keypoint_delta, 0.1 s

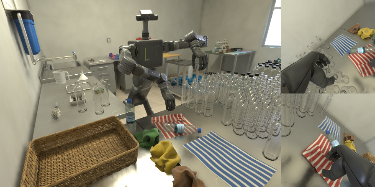R 193 521 978, 1 100 -2, 37 -2 -93, 39, tips 15 20 125, 21 74 125, 4 74 125, -12 75 122, -28 77 110. L 377 242 1014, 0 100 0, -38 0 93, 45, tips 15 -17 124, 21 -77 125, 4 -77 125, -13 -77 121, -28 -79 110. Base. Camera 604, -2 38 93, 100 4 0

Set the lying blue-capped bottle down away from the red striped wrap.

R499484489501500508499500490t500496500i500503500m500502500r500502500l501503500 L500500500t500500500i500500500m500500500r500500500l500500500 B500500500
